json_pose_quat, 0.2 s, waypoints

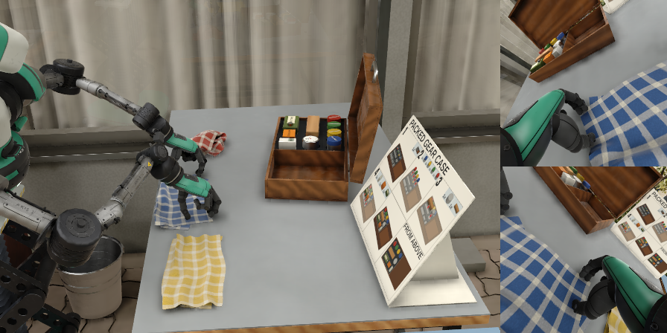R 536 72 838, 1 1 -100, 98 21 1, 45, tips 15 17 124, 24 77 125, 6 77 125, -10 41 66, -21 39 60. L 499 304 837, 0 1 -100, -98 -22 0, 45, tips 15 -17 124, 24 -77 125, 7 -77 125, -10 -41 66, -22 -39 59. Base. Camera 621 -1340 1702, 4 89 -46, 100 -6 -3
{"right": {"position": [0.536, 0.072, 0.838], "rotation": [0.003, 0.629, 0.777, 0.007], "gripper": 0.045, "thumb": [0.015, 0.017, 0.124], "index": [0.024, 0.077, 0.125], "middle": [0.006, 0.077, 0.125], "ring": [-0.010, 0.041, 0.066], "little": [-0.021, 0.039, 0.060]}, "left": {"position": [0.499, 0.304, 0.837], "rotation": [0.001, -0.781, 0.625, 0.003], "gripper": 0.045, "thumb": [0.015, -0.017, 0.124], "index": [0.024, -0.077, 0.125], "middle": [0.007, -0.077, 0.125], "ring": [-0.010, -0.041, 0.066], "little": [-0.022, -0.039, 0.059]}, "base": [0.000, 0.000, 0.000]}

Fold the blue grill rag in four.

{"right": {"position": [0.536, 0.072, 0.835], "gripper": 0.046, "middle": [0.006, 0.076, 0.125]}, "left": {"position": [0.499, 0.304, 0.835], "middle": [0.007, -0.076, 0.125], "little": [-0.021, -0.039, 0.059]}}
